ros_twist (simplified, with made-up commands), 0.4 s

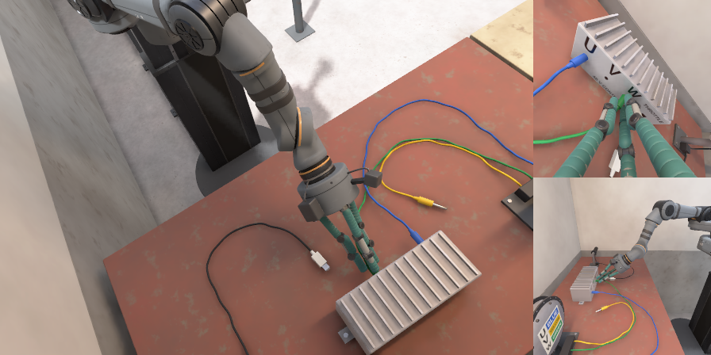R 757 21 53, 78 -1 -63, 63 -1 78, 17. Camera 880 -146 789, -48 12 -87, 52 84 -16

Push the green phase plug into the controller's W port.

twist: {linear: {x: -0.028, y: -0.002, z: -0.006}, angular: {x: 0.00, y: 0.00, z: 0.00}}
gripper: {position: 0.000}
